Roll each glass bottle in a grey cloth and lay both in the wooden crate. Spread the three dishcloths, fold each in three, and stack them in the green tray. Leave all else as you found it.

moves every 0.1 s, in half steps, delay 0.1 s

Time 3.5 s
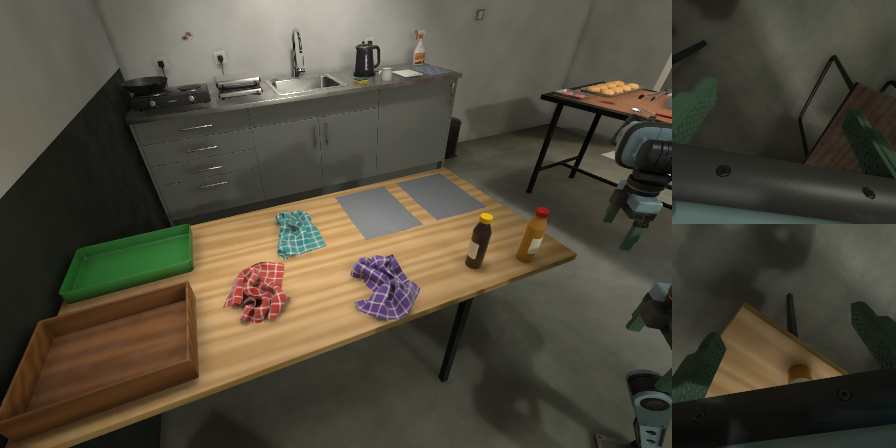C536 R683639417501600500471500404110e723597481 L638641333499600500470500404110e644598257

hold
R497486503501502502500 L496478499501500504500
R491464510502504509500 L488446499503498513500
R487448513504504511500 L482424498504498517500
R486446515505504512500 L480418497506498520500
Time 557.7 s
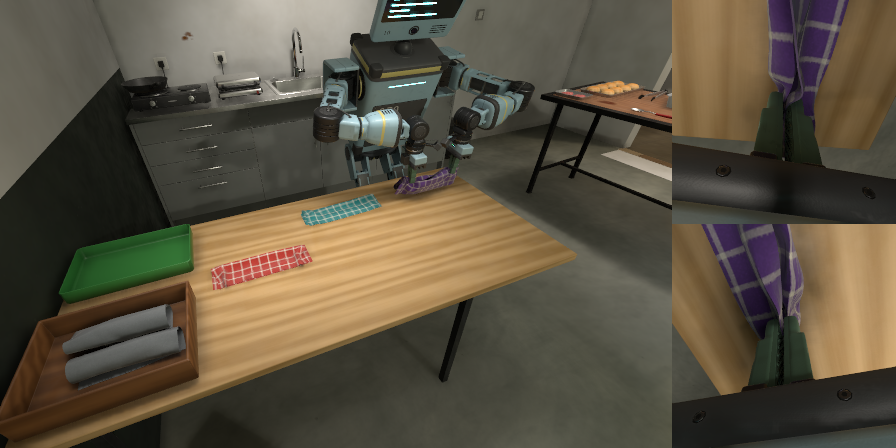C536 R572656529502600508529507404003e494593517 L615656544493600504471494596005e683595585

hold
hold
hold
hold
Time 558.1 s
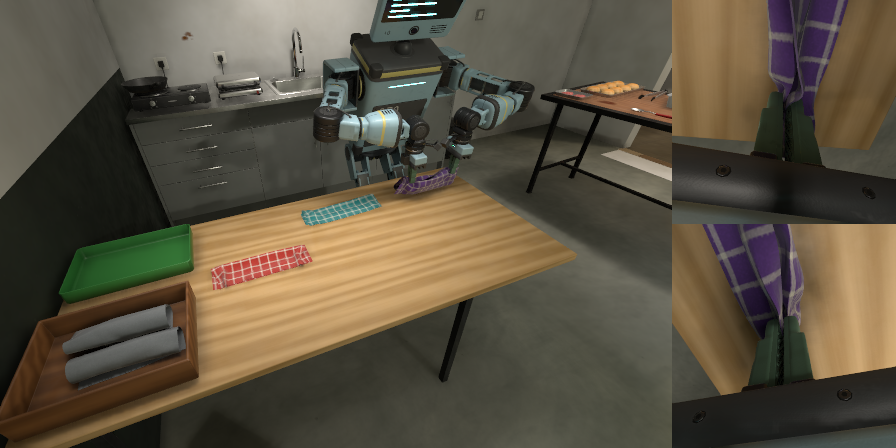C536 R572656529502600508529507404003e494592517 L615656544493600504471494596005e683595585

hold
R505484489500490500500 L500484502500492500500
R512468476500480500500 L501468504500482500500
R515462471500478500500 L501462504500476500500
R515464473500478500500 L501462504500476500500
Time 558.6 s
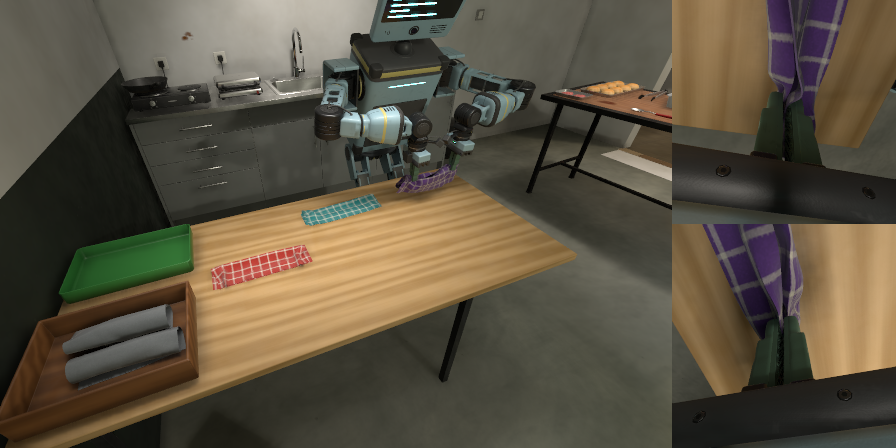C536 R573652526502600508538507408003e495591517 L615651544493600504463494593005e683594585

R515462473500478500500 L499462504500478498500
R517462473500476500500 L499464504500478498500
R517466473500476500500 L497468503502478500500
R519470474500478500500 L497472503502476500500
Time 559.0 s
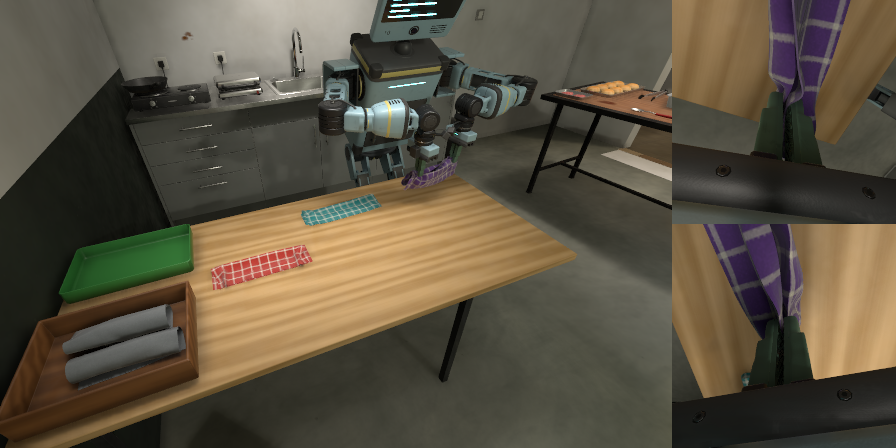C536 R577644520501600509553507415003e499587516 L615643545492600502448494585005e684590586

R519480474500478500500 L498480500500476500500
R519488474500478500500 L498488500500478500500
R518496476500478500500 L498494501500478500500
R520498476498478500500 L496498501500478500500
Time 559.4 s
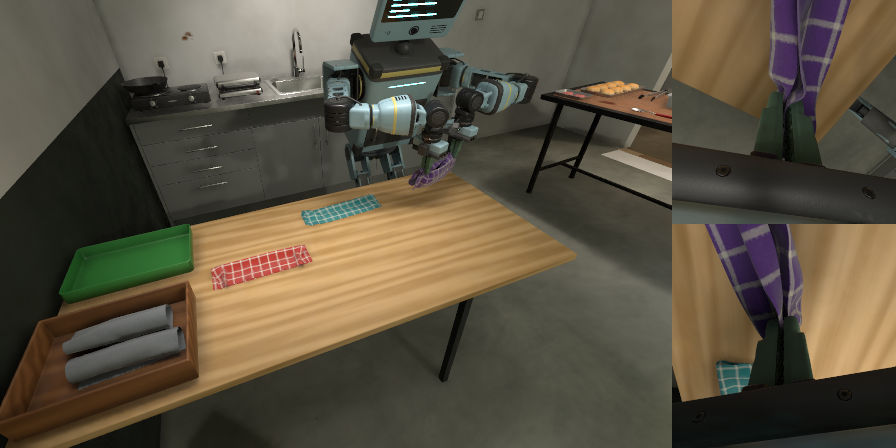C536 R581640515499600509566508425003e504584516 L614639545492600501434493575004e684588586

R520500476498476500500 L496500499500476500500e499492498
R520500476500476500500 L494500499500476500500
R520500476500478500500 L494500499500478500500
R522500476500478500500 L494500499500478500500
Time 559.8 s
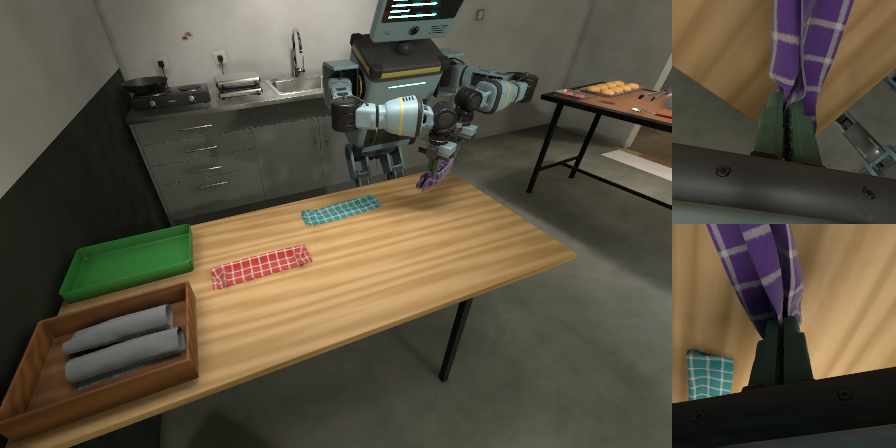C536 R585640509498600509578507438003e509584516 L613639545491600500422493562004e684587585

R522500478500478502500 L495500497500478500500
R521502480498478501500 L495500497500478498500
R521500480498476500500 L495500497500476498500
R521500480500476500500 L493500494500476500500
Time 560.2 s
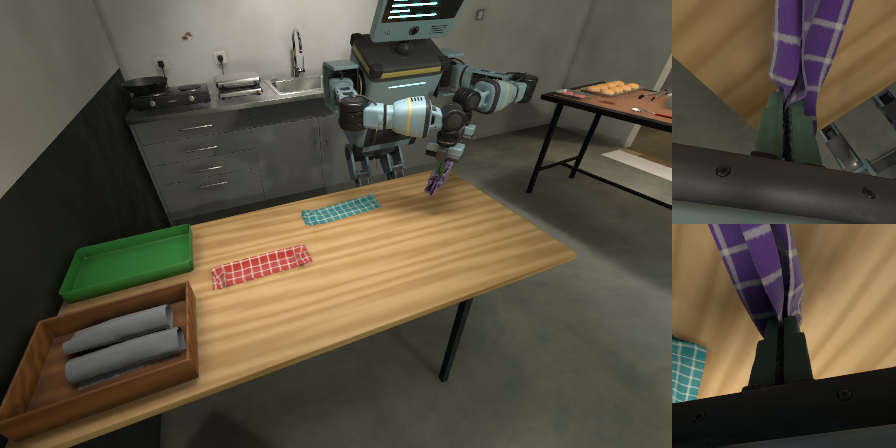C536 R590640505496600508587508451003e516584516 L612639545492600499413494549004e683587585

R524500479500478500500 L493500494500478500500
R525500481500478500500 L493500494500478500500
R525500481498478500500 L491500494500476500500
R521500482498478500500 L491500494500478500500
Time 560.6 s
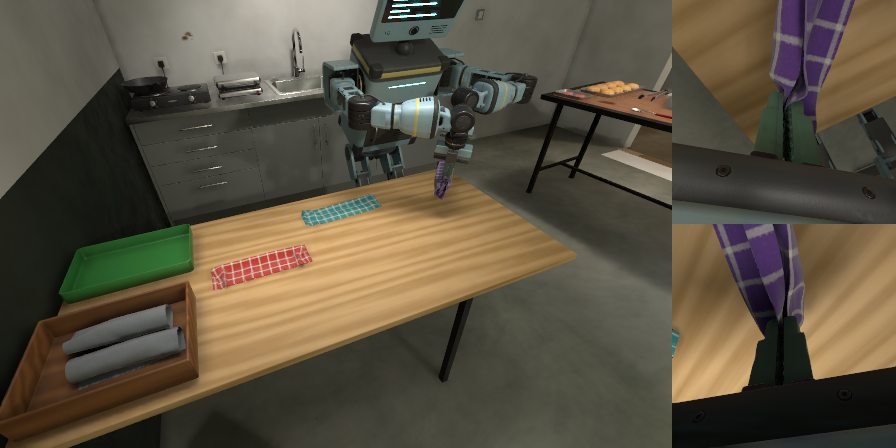C536 R595640501495600508594508467003e523584517 L610639543492600497406494533004e682587583

R513500489500486500500 L495500497500488500500
L500500500500496500500
R500500500
L500500500
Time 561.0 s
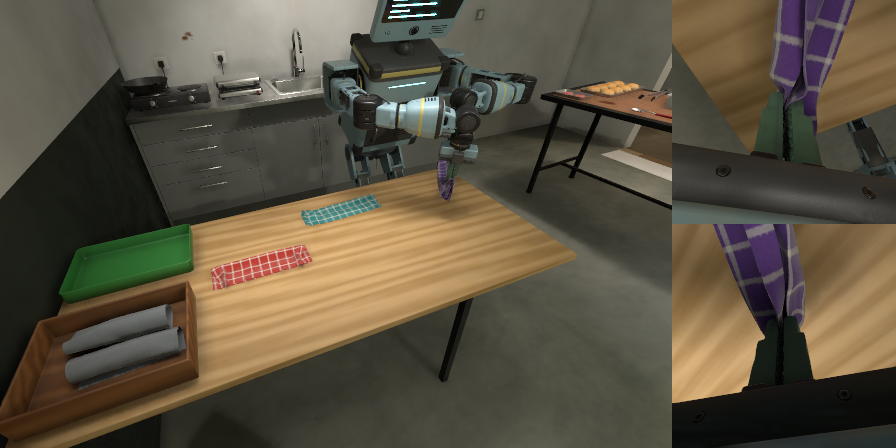C536 R598640499494600507597507475003e527584518 L609639543492600496404494526004e681587583

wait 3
B500499500
B500497499
B501495497
B502493496
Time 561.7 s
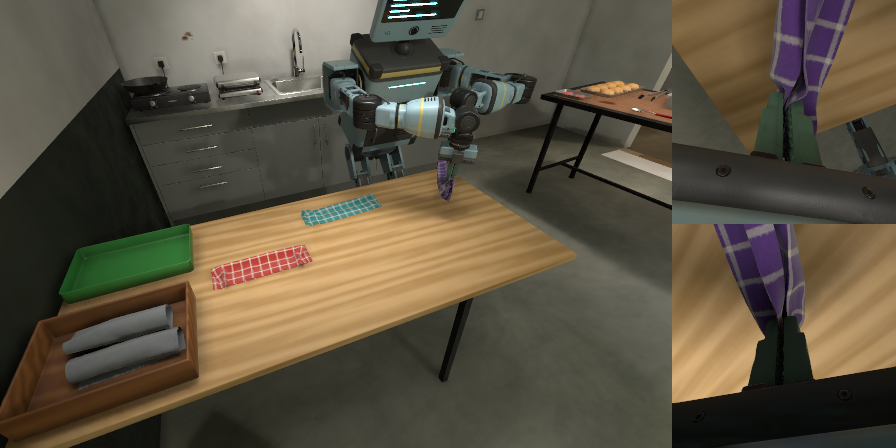C536 R597640499494600507596507475003e526584518 L609639543492600496404494526004e681587582

B502492496
B502491495
B501491495
B501492496
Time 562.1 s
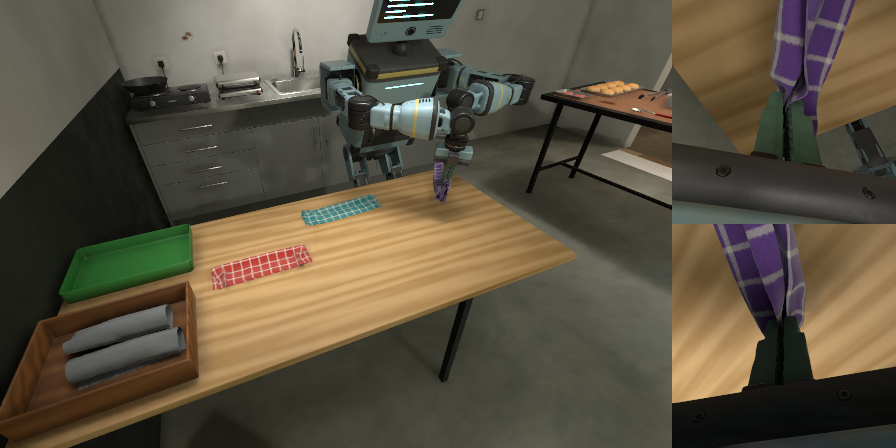C536 R592640496494600507596507473003e522584517 L605639540492600496404494527004e677587579

B501493497
B501495497
hold
hold
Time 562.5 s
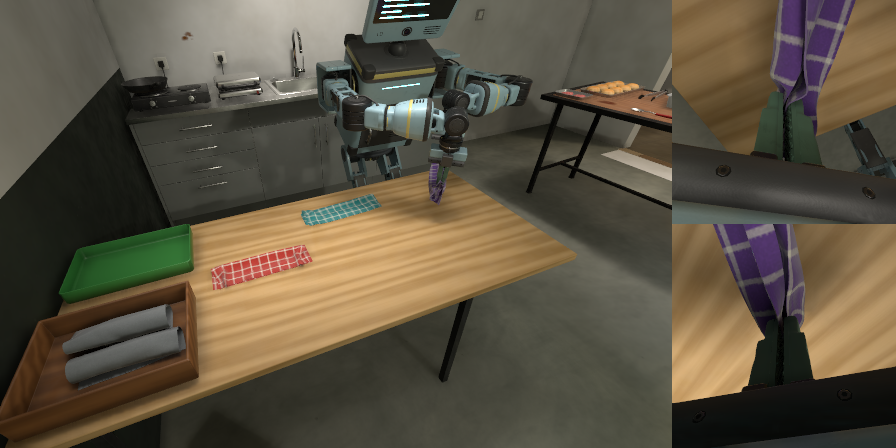C536 R588640494494600507596507472003e518584516 L601639538492600496404494528004e674587576

hold
hold
hold
hold
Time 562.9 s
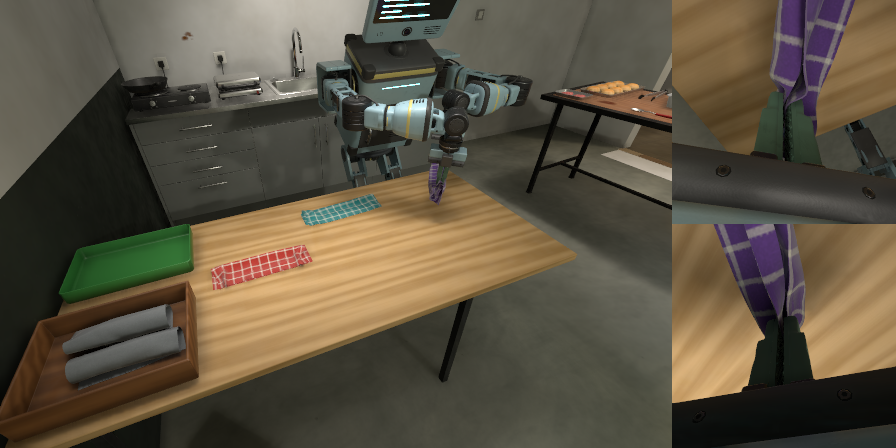C536 R588640495494600507596507472003e518584516 L601639538492600496404494528004e674587576

hold
hold
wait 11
B500498500
B499494500
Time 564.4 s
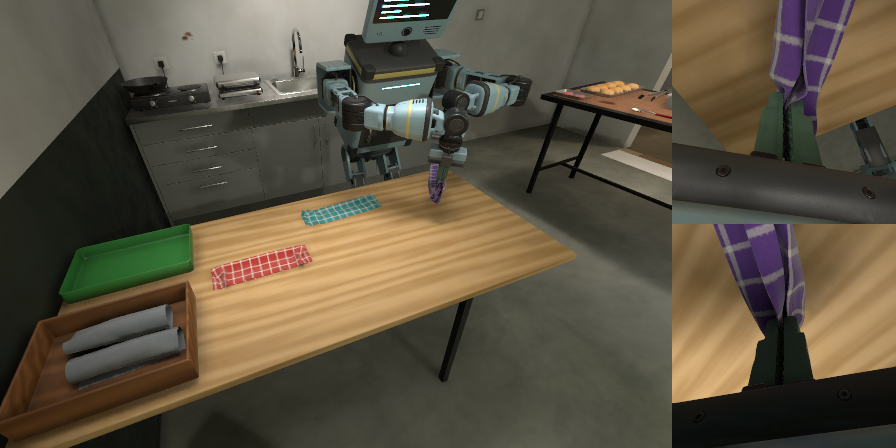C536 R588640494494600507596507472003e518584516 L601639538492600496404494528004e674587576

B499490500
B499486500
B499483500
B498480501
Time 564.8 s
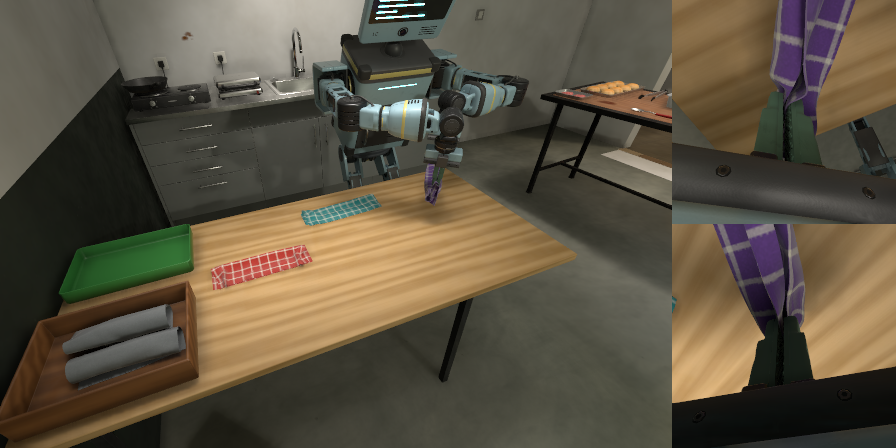C536 R583640493494600507596507472003e514584515 L596639537492600496404494528004e670587575

B498477501
B498474501
B497471500
B497469500
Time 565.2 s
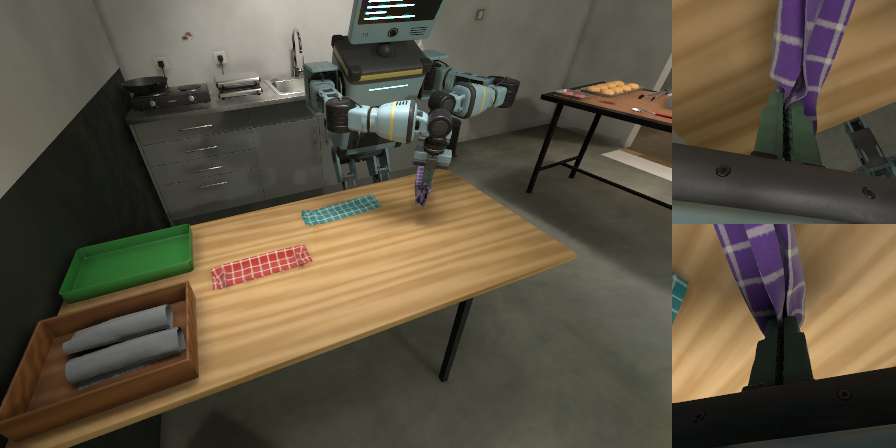C536 R574640491494600507596507472003e505584512 L586639534492600496404494528004e661587573

B497467501
B497465501
B497463501
B497462500
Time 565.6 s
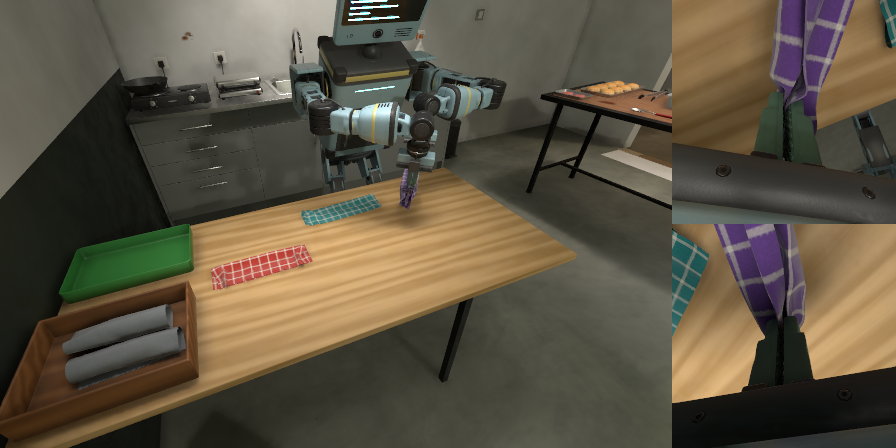C536 R560640487494600507596507473003e491584509 L572639531492600496404494528004e647587570

B497462500
B496461501
B496461501
B497461501
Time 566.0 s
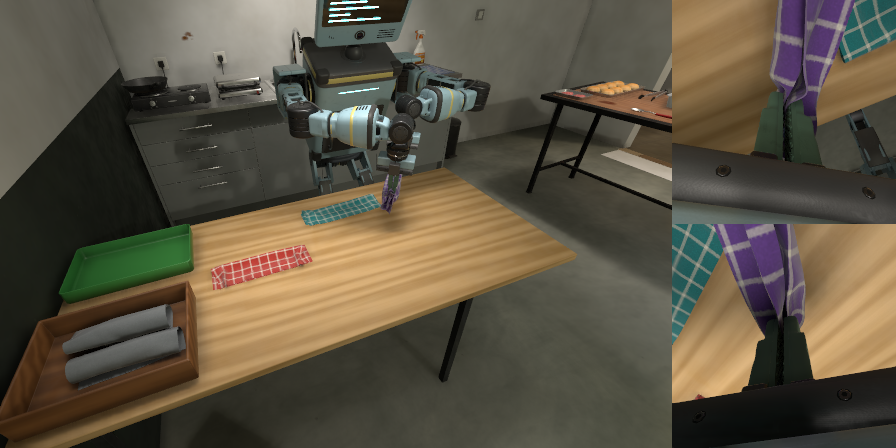C536 R544640483494600507596507473003e475584505 L556639527492600496404494528004e631587566

B497462501
B497463501
B497464500
B497465500
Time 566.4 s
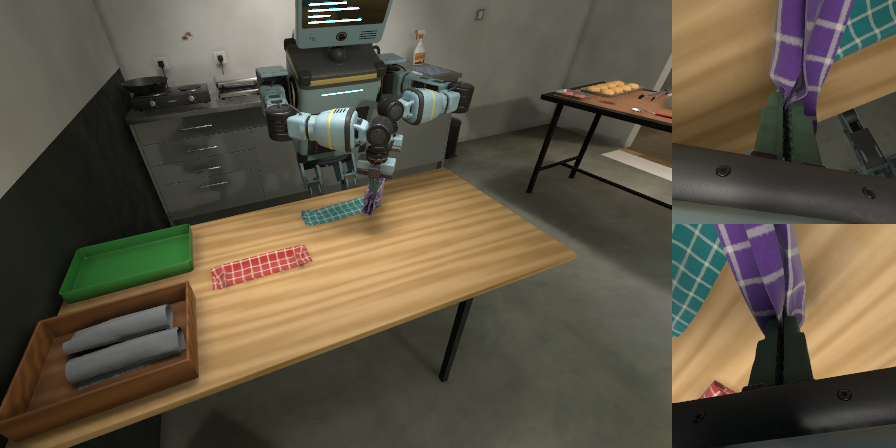C536 R528640479494600507596507473003e460584500 L540639523492600496404494527004e615587562

B497467501
B497470501
B497472501
B498475500
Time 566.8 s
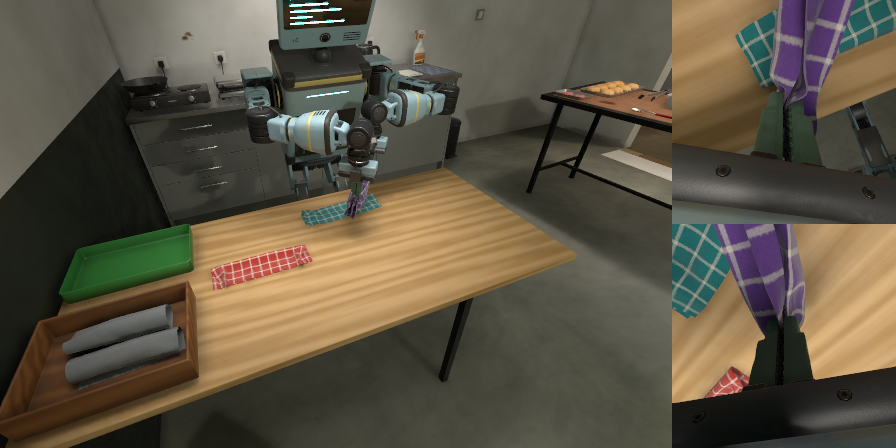C536 R515640476494600507596507473003e446584497 L527639519492600496404494527004e601587558

B498478500
B498481500
B499484501
B499488500
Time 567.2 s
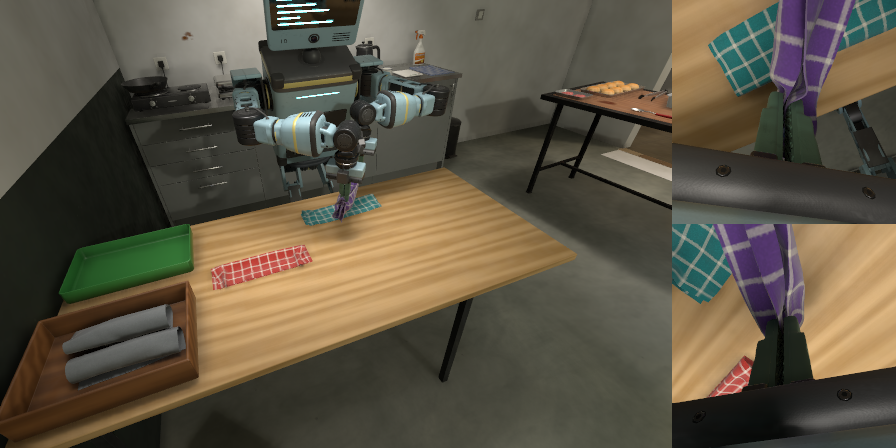C536 R506640473494600507596507473003e436584494 L518639517492600496404494527004e591587556

B499492500
B499496500
B501498499
B504497493
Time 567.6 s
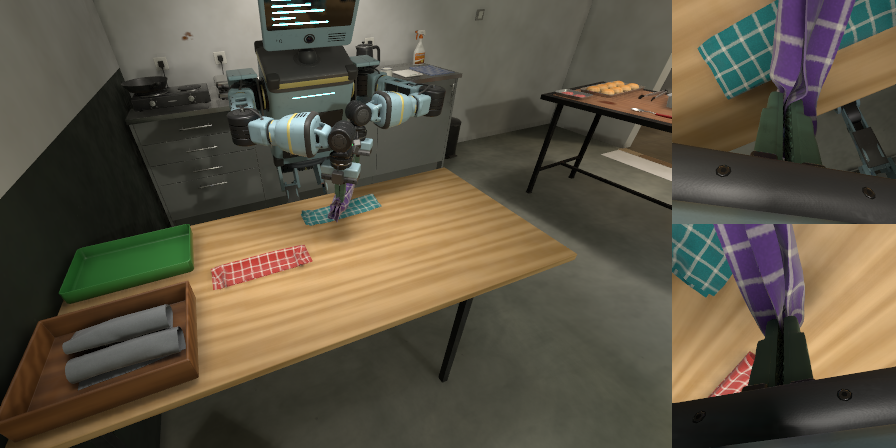C536 R503640473494600507596507473003e432584493 L515639516492600496404494527004e588587555

B508493483
B513489473
B518485463
B522481454
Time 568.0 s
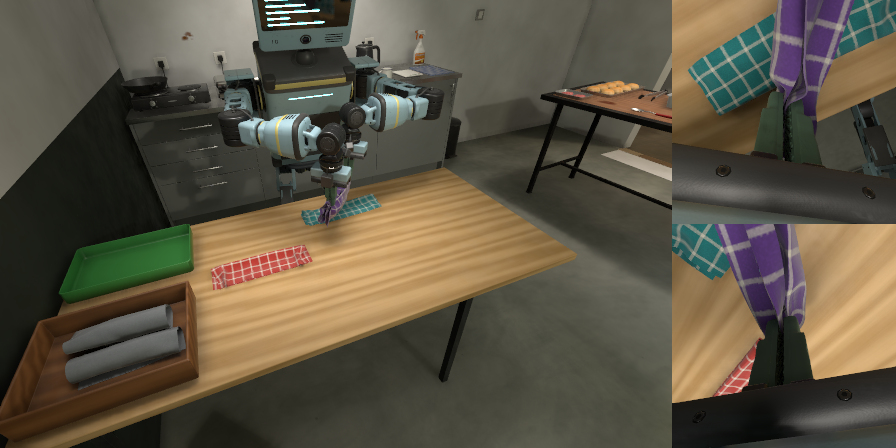C536 R493640466495600507594507468003e426584491 L508639509492600497406494533004e584587546

B525478446
B528475439
B531472433
B533470428
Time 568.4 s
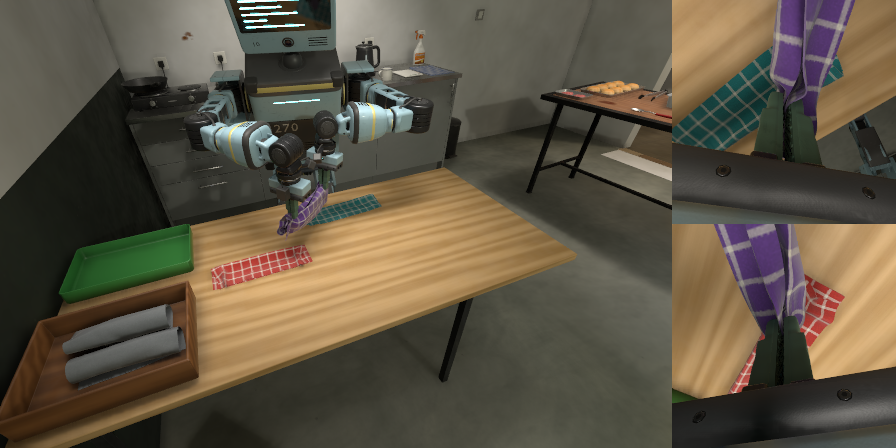C536 R463640450496600508588507452003e402584486 L484639490492600498412493548004e567587516

B535468424
B537467421
B537466419
B536466419
